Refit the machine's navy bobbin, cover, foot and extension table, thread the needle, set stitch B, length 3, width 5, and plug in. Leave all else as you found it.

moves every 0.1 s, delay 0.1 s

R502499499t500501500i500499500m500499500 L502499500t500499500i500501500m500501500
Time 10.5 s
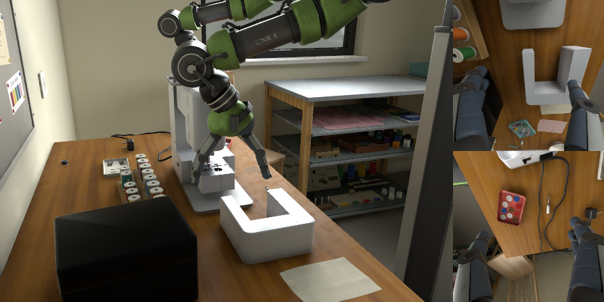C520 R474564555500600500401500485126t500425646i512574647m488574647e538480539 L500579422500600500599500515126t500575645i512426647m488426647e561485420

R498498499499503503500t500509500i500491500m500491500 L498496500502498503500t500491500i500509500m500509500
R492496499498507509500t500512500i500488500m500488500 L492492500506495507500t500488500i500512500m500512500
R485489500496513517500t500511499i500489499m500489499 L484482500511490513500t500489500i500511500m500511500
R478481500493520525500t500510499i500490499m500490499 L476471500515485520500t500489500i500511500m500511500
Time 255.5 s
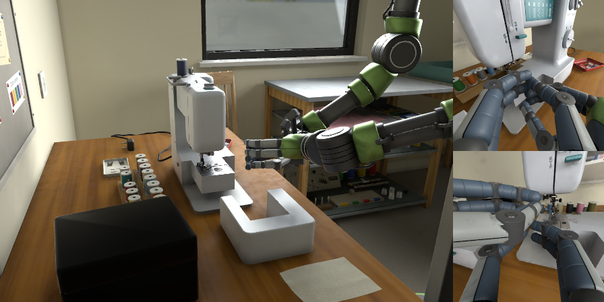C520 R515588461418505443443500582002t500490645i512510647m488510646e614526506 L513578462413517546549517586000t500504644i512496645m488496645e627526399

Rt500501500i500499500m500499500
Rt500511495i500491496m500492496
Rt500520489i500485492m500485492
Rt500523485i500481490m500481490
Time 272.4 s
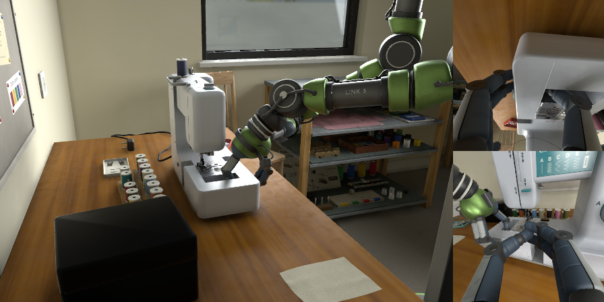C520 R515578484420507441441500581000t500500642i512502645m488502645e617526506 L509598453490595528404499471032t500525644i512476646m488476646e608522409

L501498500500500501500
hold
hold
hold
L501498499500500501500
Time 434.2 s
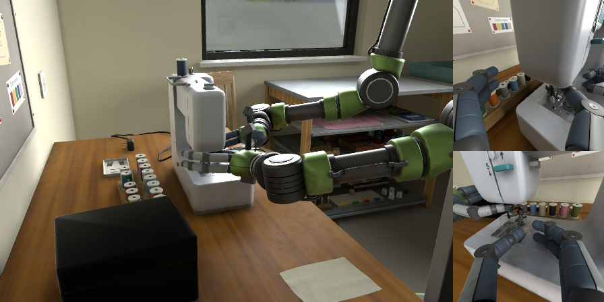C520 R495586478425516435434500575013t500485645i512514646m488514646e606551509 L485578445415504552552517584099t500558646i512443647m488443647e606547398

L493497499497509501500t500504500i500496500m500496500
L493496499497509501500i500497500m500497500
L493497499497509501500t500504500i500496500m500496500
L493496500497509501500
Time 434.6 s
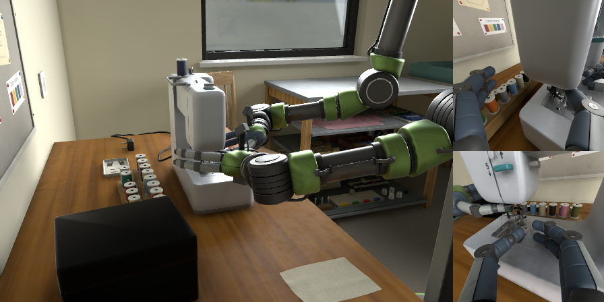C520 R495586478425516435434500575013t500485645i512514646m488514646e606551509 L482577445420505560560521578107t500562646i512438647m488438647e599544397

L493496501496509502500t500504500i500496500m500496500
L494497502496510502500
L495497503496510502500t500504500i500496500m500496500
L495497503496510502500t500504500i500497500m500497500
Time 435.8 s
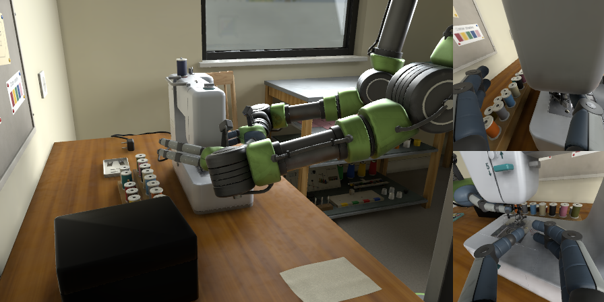C520 R495586478425516435434500575013t500485645i512514646m488514646e606551509 L478575448438507578576531557126t500573645i512429646m488429647e580534396

L500499504499502501500
L501500504
L501500504t500499500
L500499504
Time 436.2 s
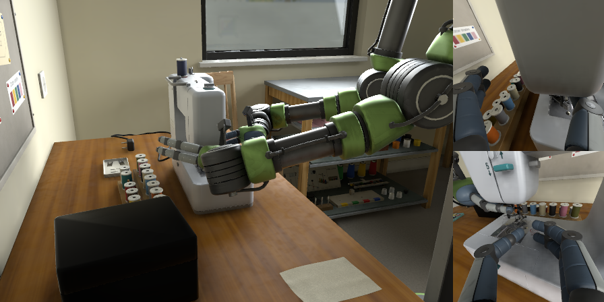C520 R495586478425516435434500575013t500485645i512514646m488514646e606551509 L477575450440508580577532555126t500573645i512429646m488429647e577532396

L500499504
hold
hold
hold
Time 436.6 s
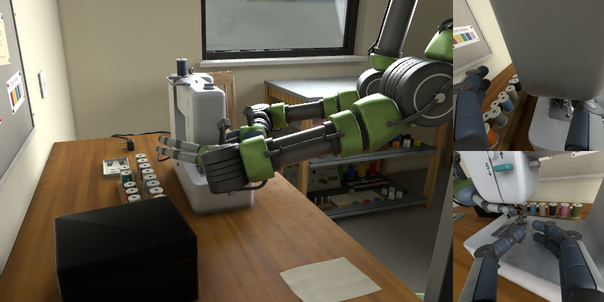C520 R495586478425516435434500575013t500485645i512514646m488514646e606551509 L477575451440508580577533555126t500572645i512429646m488429647e577532397

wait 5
L502500500500499499500
L503502500
L504503501500499498500
L504504500501498498500t500499500i500501500m500501500
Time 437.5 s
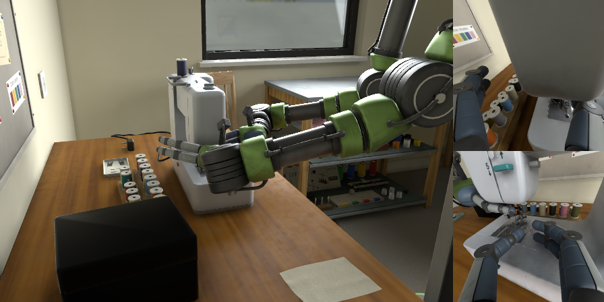C520 R495586478425516435434500575013t500485645i512514646m488514646e606551509 L477576451440508579577532555126t500572645i512429646m488429647e577532397

L507504500501496498500t500496501i500504501m500503501
L510505500502494498500t500497500i500504500m500503500
L514505500502493497500t500497501i500502501m500502501
L515505501503493497500t500494501i500504501m500505501
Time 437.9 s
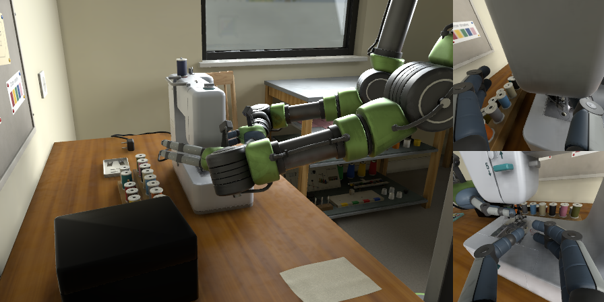C520 R495586478425516435434500575013t500485645i512514646m488514646e606551509 L479577451437509577576530558121t500569646i512432647m488431647e581534397

L515505501503492497500t500499500i500500499m500499500
L515505501503492497500t500498500i500503500m500502500
L516504499503491497500t500500499i500501499m500501499
L517503498503491498500t500497499i500504500m500503499
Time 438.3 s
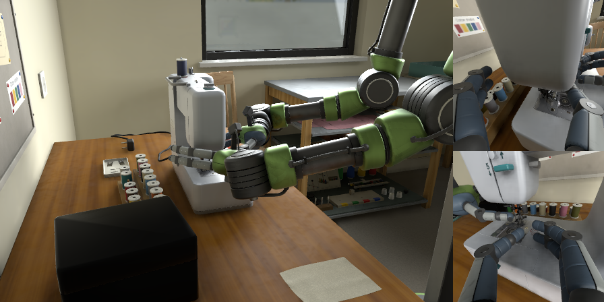C520 R495586478425516435434500575013t500485645i512514646m488514646e606551509 L483579451431509572572526565116t500566646i512434647m488433647e590540398

L518502497503490498500t500497499i500504500m500503499
L518502497502489498500t500496500i500505500m500504500
L518501498502489497500t500495500i500505500m500505500
L518501498502489498500t500495500i500504500m500505500
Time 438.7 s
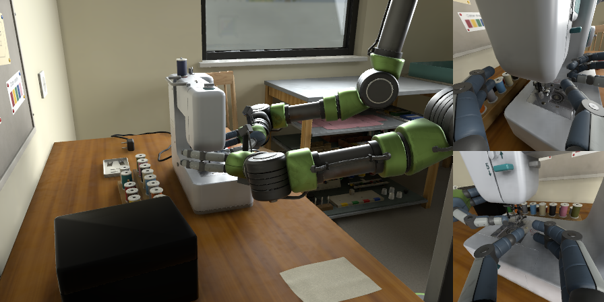C520 R495586478425516435434500575013t500485645i512514646m488514646e606551509 L487580450425509565565522573107t500562646i512439647m488437647e601545398

L518501498503489498500t500496500i500504500m500505500
L518501498502490498500t500499500i500501500m500501500
L513501498502493498500t500495500i500504500m500503500
L508500499501496499500t500499500i500501500
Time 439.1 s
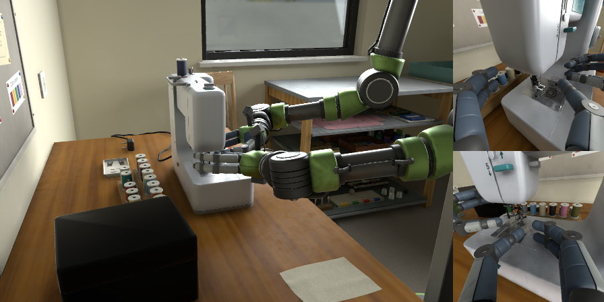C520 R495586478425516435434500575013t500485645i512514646m488514646e606551509 L492581450418510556557518580098t500558646i512443647m488442647e612548398

Lt500497500i500503500m500503500
Lt500501500i500499500m500501500
Li500499500
Li500499500
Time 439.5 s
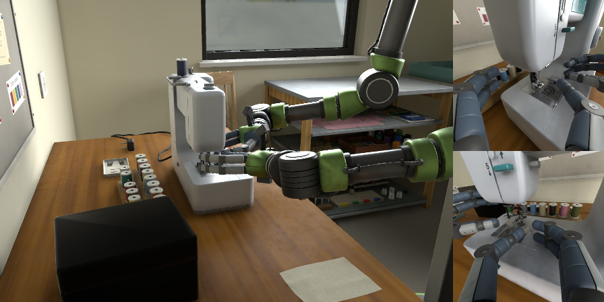C520 R495586478425516435434500575013t500485645i512514646m488514646e606551509 L494581449416511553554517582094t500556646i512445647m488445647e615549398

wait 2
L501500500501500499500t500498500i500501500m500501500
L500500500502501499500t500495500i500504500m500504500
L499501501503501498500i500505500m500505500
L499501501503502498500t500495500i500505500m500505500
L499501502503502497500t500496500i500505500m500505500
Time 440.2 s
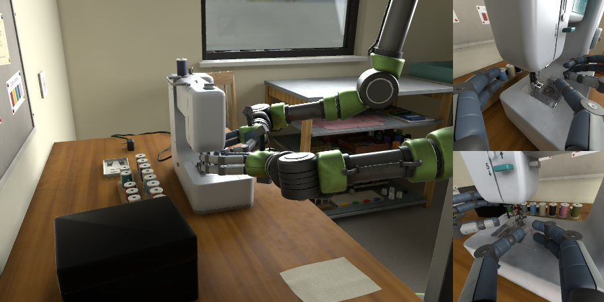C520 R495586478425516435434500575013t500485645i512514646m488514646e606551509 L494581449416511554555515582088t500552646i512447647m488448647e614549398

L500502501503502497500i500502500m500503500
L500502501503502497500t500497500i500503500m500503500
L499502501503502498500
L499501503503502498500t500494500i500505500m500505500
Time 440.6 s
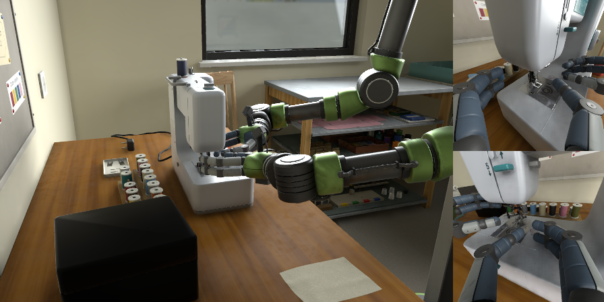C520 R495586478425516435434500575013t500485645i512514646m488514646e606551509 L493582450418512556557510582079t500548646i512452647m488452646e612549399

L498501505503502498500t500495500i500505500m500505500
L499501506503502497500t500495500i500505500m500505500
L499501506503502497500t500495500i500505500m500505500
L499501506504501498500t500495500i500505500m500505500
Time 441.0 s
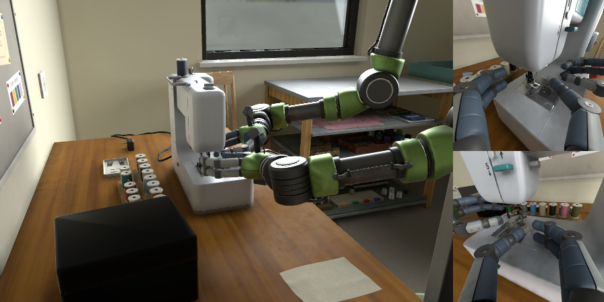C520 R495586478425516435434500575013t500485645i512514646m488514646e606551509 L493583452419512558559506581068t500542646i512457647m488457646e610548399

L498501506504501498500t500495500i500505500m500505500
L499501506503501498500t500495500i500505500m500505500
L499501506t500495500i500505500m500505500
L500501506501501499500t500496500i500505500m500505500
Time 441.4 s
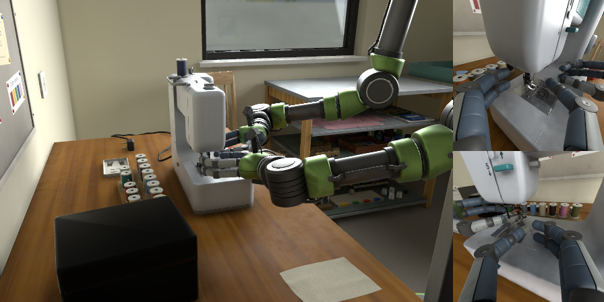C520 R495586478425516435434500575013t500485645i512514646m488514646e606551509 L492583454420512559560502580056t500536646i512463647m488463647e607547399

L500500506501501500500t500495500i500505500m500505500
L500500506501501500500i500505500m500505500
L501500506501501499500i500502500m500502500
L502500505t500494498i500505499m500504499
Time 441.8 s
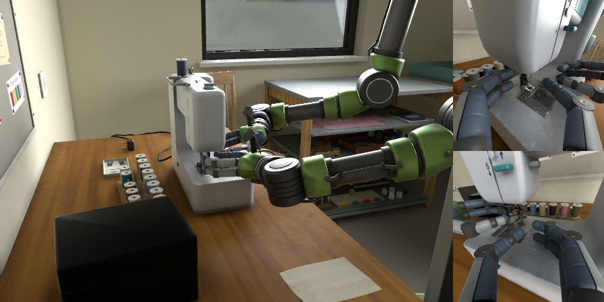C520 R495586478425516435434500575013t500485645i512514646m488514646e606551509 L492584456421512560561501579046t500531646i512468647m488469647e606547400

L503499503t500499500i500501500m500501500
L504499502t500496500i500504500m500503500
L505499501t500495499i500504499m500504499
L505499500t500500501i500502500m500502500
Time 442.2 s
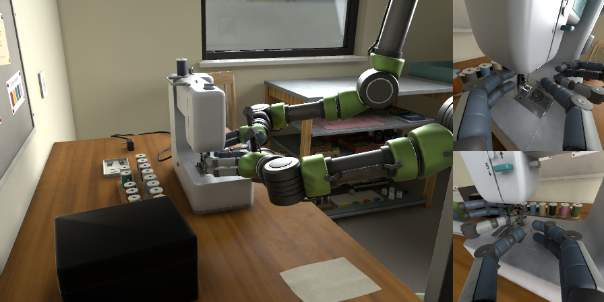C520 R495586478425516435434500575013t500485645i512514646m488514646e606551509 L492584457421512561561500579040t500528645i512471646m488471646e606547400

L505499499t500498500i500502500m500502500
L505500499t500502501i500500501m500500501
L505500498t500499500m500499500
L505500498t500501500i500501500m500501500
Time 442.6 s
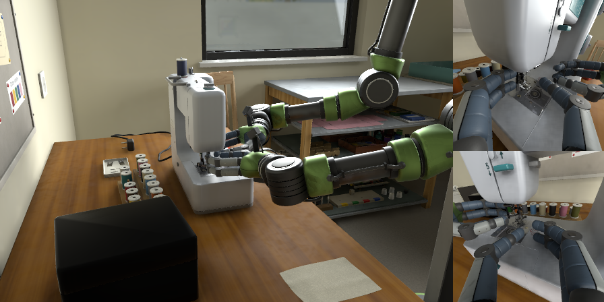C520 R495586478425516435434500575013t500485645i512514646m488514646e606551509 L494584457421512561561500579037t500526645i512472647m488472647e607547400

L505499498t500499500i500503500m500503500
L506499498t500497499i500503499
L507499498t500493498i500505499m500505499
L507499499t500491498i500506499m500507499
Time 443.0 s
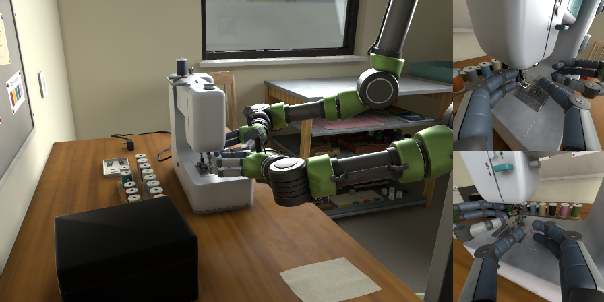C520 R495586478425516435434500575013t500485645i512514646m488514646e606551509 L495584456421512561561500579034t500525645i512475646m488473647e609548400

L506499501t500496499i500503499m500505498
L505499503t500505502i500499501m500503500
L505499504t500506502i500498501m500504500
L504499505
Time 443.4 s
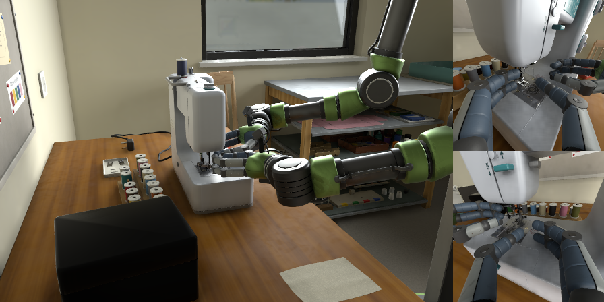C520 R495586478425516435434500575013t500485645i512514646m488514646e606551509 L496584456421512561561500579029t500522645i512478646m488473647e611548399

L503499505t500501500i500500501
L502499506t500497499i500502499m500503499
L502499507t500493498i500505498m500506498
L501499509t500492498i500506498m500509498
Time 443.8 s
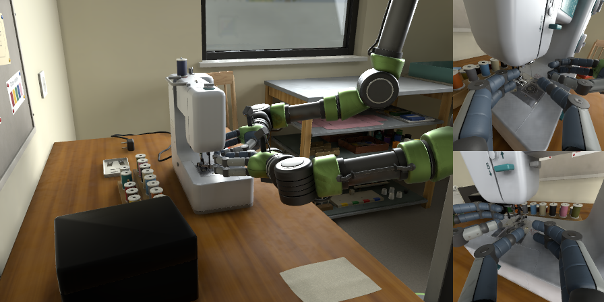C520 R495586477425516435434500575013t500485645i512514646m488514646e606551509 L497584457421512560561500580031t500523645i512478646m488471647e612548400

L501499510t500496499i500503499m500508498
L501499511t500497499i500502500m500511498
L500499511i500502500
L499499510
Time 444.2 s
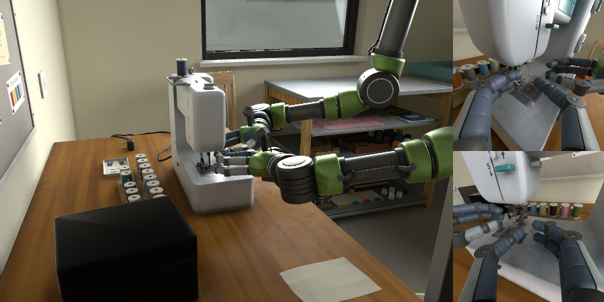C520 R495586477426516435434500575013t500485645i512514646m488514646e606551509 L498584458421513559560500580025t500517643i512482645m488466646e613549400

Lt500499500
hold
hold
hold
Lm500516499
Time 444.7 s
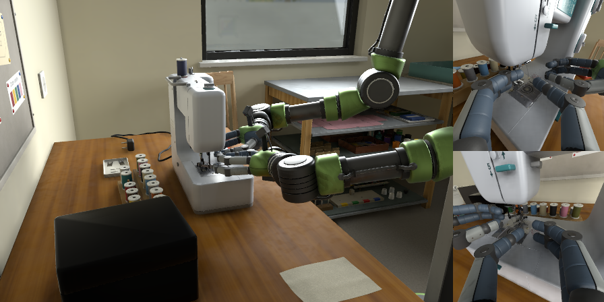C520 R496586477425516435434500575013t500485645i512514646m488514646e605551509 L498584458420513559559500581024t500515643i512484645m488465646e613549400

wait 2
L497499505
L497499501
L496499498
L495499495
L495499494
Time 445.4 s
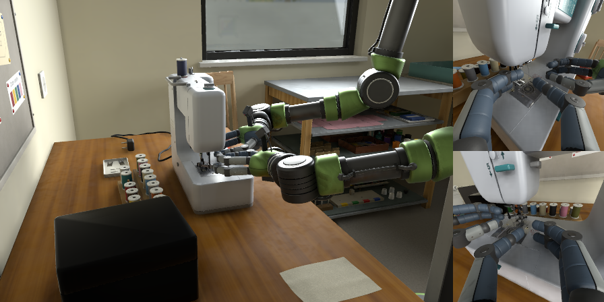C520 R495586477425516435434500575013t500485645i512514646m488514646e605551509 L498584458420513559559500580023t500515643i512484645m488466647e613549400

L496499493
L499498493t500502501i500498501m500508499
L502498493t500507502i500494501m500503500
L505498493t500510502i500492501m500500501
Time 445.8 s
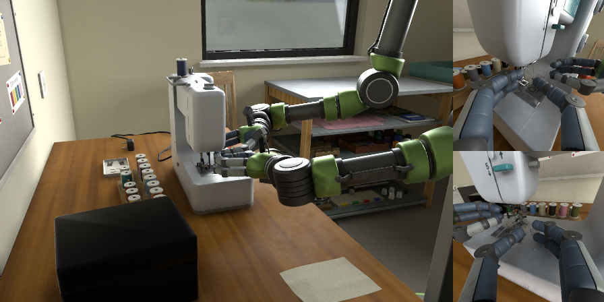C520 R495586478425516435434500576013t500485645i512514646m488514646e606551509 L496584456421512560561500579019t500516643i512483645m488476646e611548399

L506498494
L505498495m500499500
hold
hold
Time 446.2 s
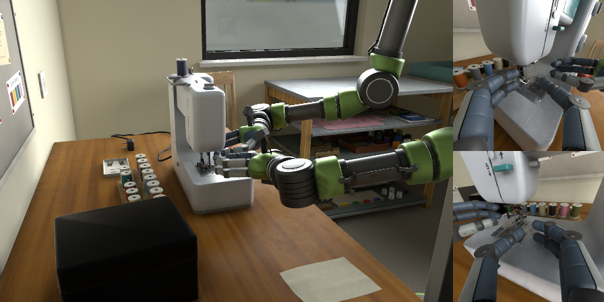C520 R495586478425516435434500576013t500485645i512514646m488514646e606551509 L498584454422512561561500579032t500525645i512476646m488476647e612549399

Lm500499500
hold
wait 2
L498500493496497501500t500509500i500491500m500491500
L495501486492493501500t500517500i500483500m500483500
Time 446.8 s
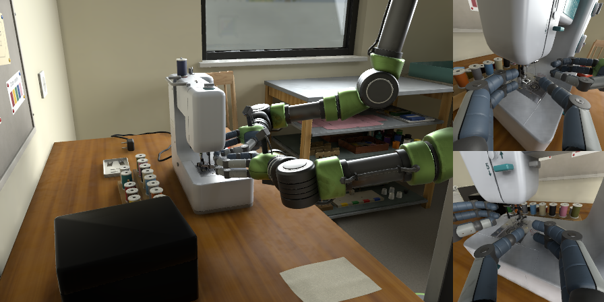C520 R495586478425516435434500575013t500485645i512514646m488514646e606551509 L498584453421512561561500579033t500526645i512475646m488475647e613549399

L492502479489489502500m500485500
L491502476487486502500i500491500
L490501474486485502500
L490501474486485502500
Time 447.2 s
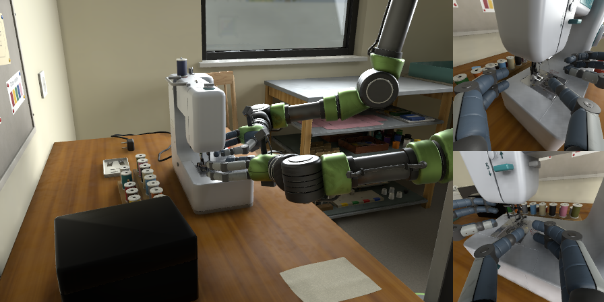C520 R495586478425516435434500575013t500485645i512514646m488514646e606551509 L495585447415517550552510585065t500542645i512460646m488460647e616549398

L487501478488487501500
L485502483491490501500
L486502492494494500500
L489501499
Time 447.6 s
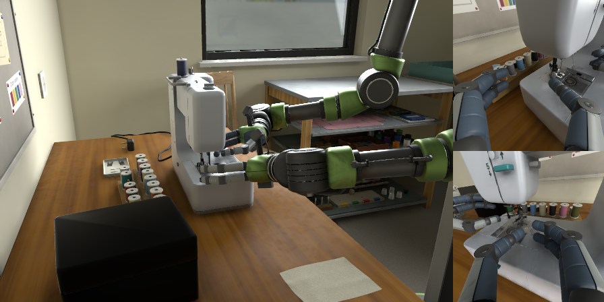C520 R495586478425516435434500575013t500485645i512514646m488514646e606551509 L491585440409521536540522589066t500542645i512460646m488459647e619550398

L493500502
L497499503
hold
hold
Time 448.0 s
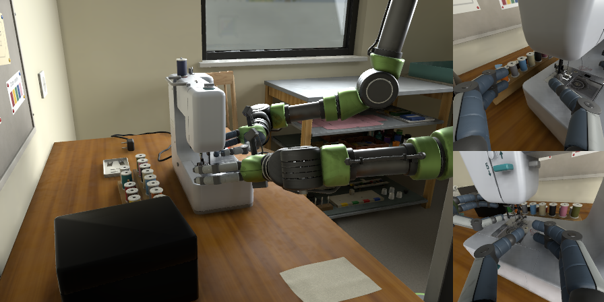C520 R495586478425516435434500575013t500485645i512514646m488514646e606551509 L488586440409522534539524589066t500542645i512460646m488459647e616550398

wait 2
L501499501
L500499502
L500499503
L500499504
L500499504500499500500
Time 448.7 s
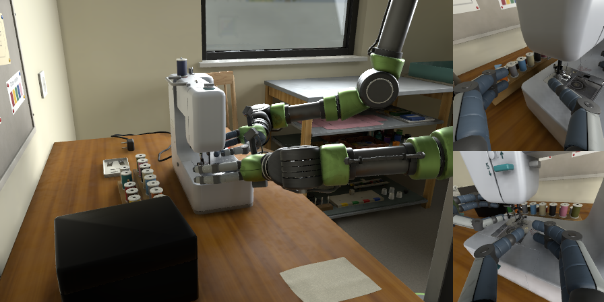C520 R495586478425516435434500575013t500485645i512514646m488514646e606551509 L488586441409522534539524589064t500541645i512460646m488459647e616549399

L499499505t500502501
L499499505t500503501
L498499506t500505501
L500500506
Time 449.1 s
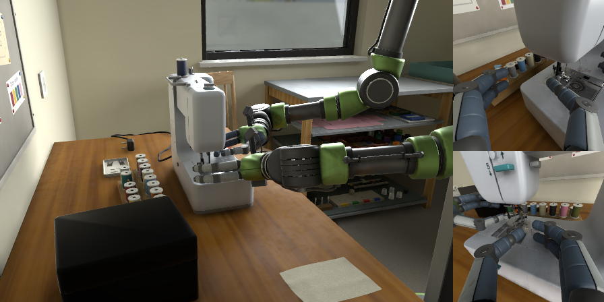C520 R495586477425516435434500575013t500485645i512514646m488514646e606551509 L488586442408522533538524589062t500538645i512460646m488459647e616549399

L501499500t500508500
Lt500509500
Lt500510500
Lt500510500
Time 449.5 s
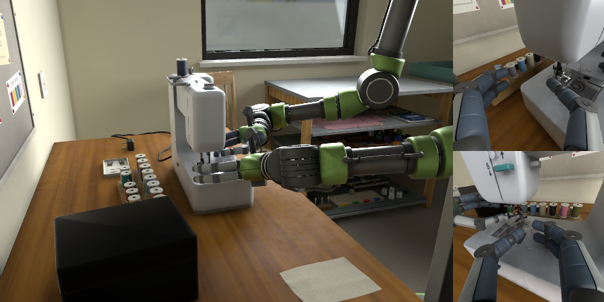C520 R495586478425516435434500575013t500485645i512514646m488514646e606551509 L488586442408522533538524589062t500539645i512460646m488459647e616549399

Lt500510500
Lt500510500
Lt500510500
L502497503502502501500t500511500
L501494503503503503500
L501491502504504504500t500511500
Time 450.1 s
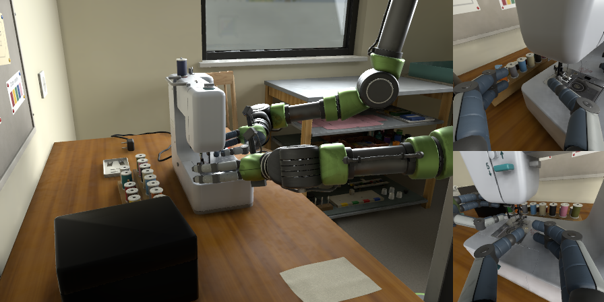C520 R495586478425516435434500575013t500485645i512514646m488514646e606551509 L487585441408522534538523589064t500540645i512460646m488459647e616549399

L501489502505505505500
L501488503505505505500t500512500
L501488503506506505500
L501488503506506505500
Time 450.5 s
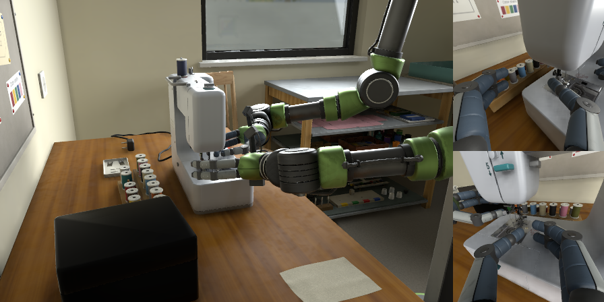C520 R495586477425516435434500575013t500485645i512514646m488514646e606551509 L487582441409516538541521589064t500541646i512460646m488459647e615549398

L501488503506506505500
L501488503505506505500
L501489503505505505500t500512499
L502491503
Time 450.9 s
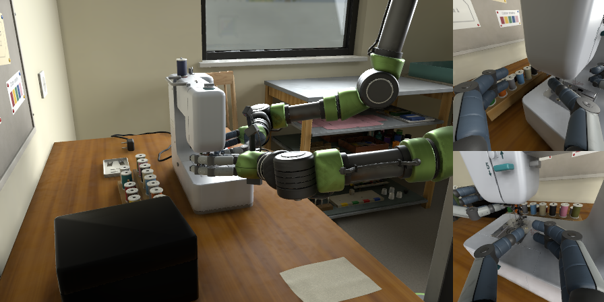C520 R495586477425516435434500575013t500485645i512514646m488514646e606551509 L486579441411509544545518587065t500541646i512460646m488459647e613549398

Lt500513499
hold
hold
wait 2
L505500502502503500500t500502500i500501500m500501500
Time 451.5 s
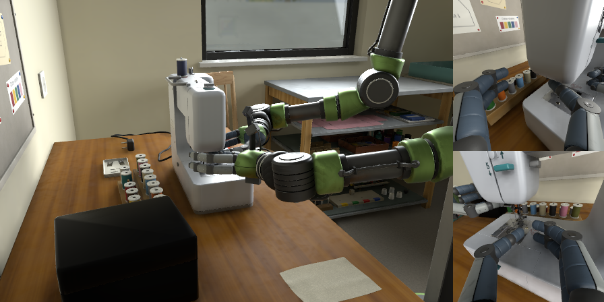C520 R495586477425516435434500575013t500485645i512514646m488514646e606551509 L486577441411505546546518587065t500542645i512460646m488459647e612548398

L507502502503506499500t500496500i500504500m500504500
L507507505504509497500t500492499i500507499m500507499
L505512510505512496500t500491499i500508499m500508499
L502516514506514495500t500501500i500500501m500501500
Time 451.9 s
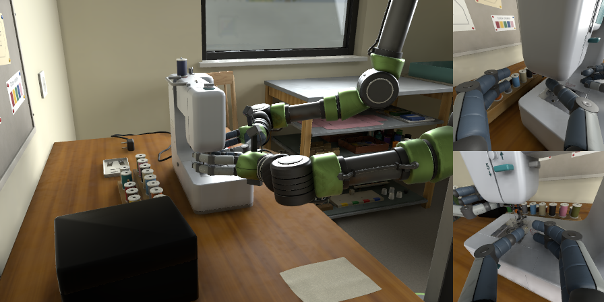C520 R495586478425516435434500576013t500485645i512514646m488514646e606551509 L488578442414505550550515585058t500537645i512463646m488463646e610548397

L500517516507515494500t500501501i500499501m500500501
L498516517507515494500t500506502i500499501
L497513520506515494500t500509502i500501500
L495509521504513496500t500514503m500501500
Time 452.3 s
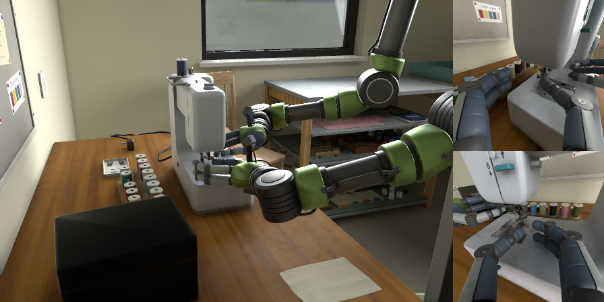C520 R495586477426516435434500575013t500485645i512514646m488514646e605551509 L488584446424506564565505576043t500524643i512465647m488465647e600545397

L495505521503510497500t500518503
L496502518502507498500t500524504
Lt500528505
Lt500531506
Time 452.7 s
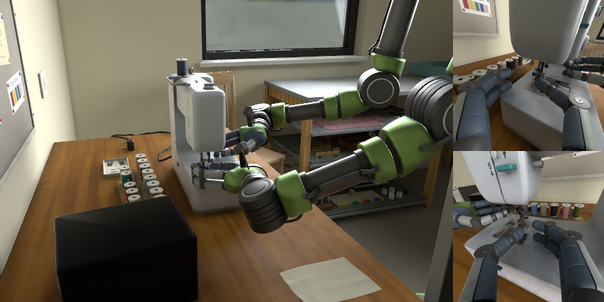C520 R495586476426516435434500575013t500485645i512514646m488514646e606551508 L488586448431505572572500569036t500518641i512465647m488465647e589539396

Lt500535506
Lt500538505
Lt500541505
Lt500543504
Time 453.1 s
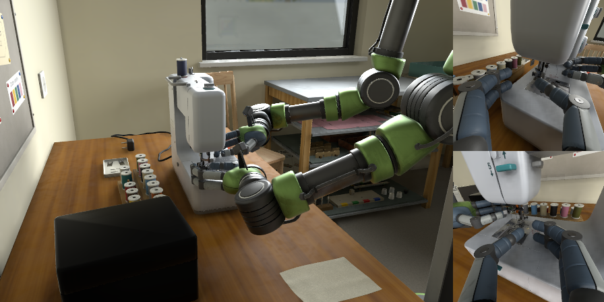C520 R495586477426516435434500575013t500485645i512514646m488514646e606551509 L488586447432505573573499568036t500519641i512465647m488465647e587538396

Lt500545503
Lt500545501
Lt500545500
Lt500543499
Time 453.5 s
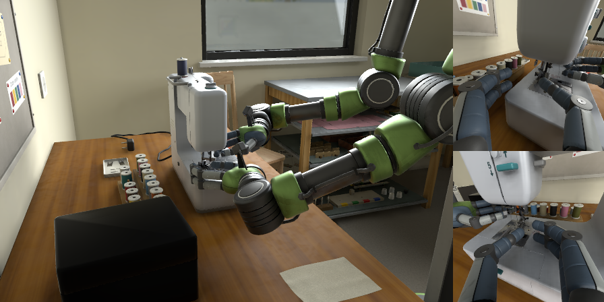C520 R495586477425516435434500575013t500485645i512514646m488514646e606551509 L487586448433505574574499568046t500528644i512465647m488465647e586538396

hold
L499499513499498500500t500527498
Lt500524498
Lt500523499
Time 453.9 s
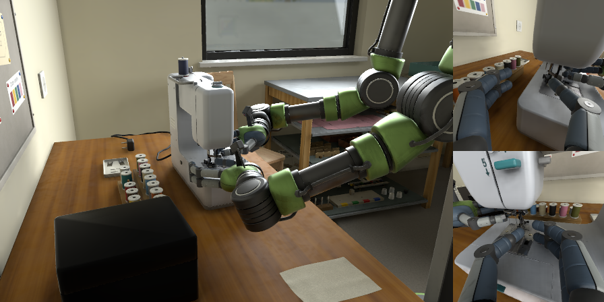C520 R495586478425516435435500576013t500485645i512514646m488514646e606551509 L486586449433506574574499567060t500542645i512465647m488465647e585537397

Lt500522499
Lt500521499
Lt500520499
Lt500519500
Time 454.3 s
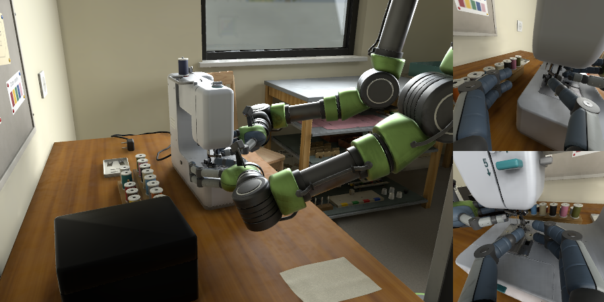C520 R495586477425516435434500575013t500485645i512514646m488514646e606551509 L487586449432506573573499568059t500541646i512465647m488465647e586538397

Lt500518500
L503500509t500517500
L502500508t500517500
L502500507t500516500
L502500505t500516500
L503500505t500515500
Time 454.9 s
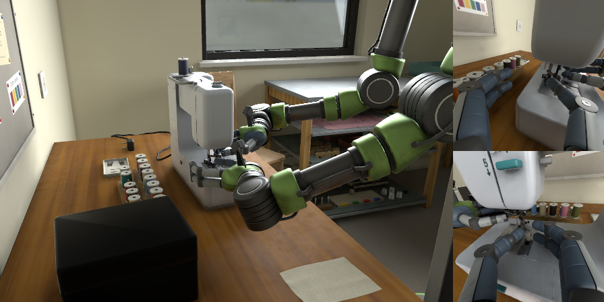C520 R495586477425516435434500575013t500485645i512514646m488514646e606551509 L487586450432506573574499568057t500540646i512465647m488465647e586538397

L503500504t500514500
L503500503t500513500
L503500502t500512500
L503500501t500511500
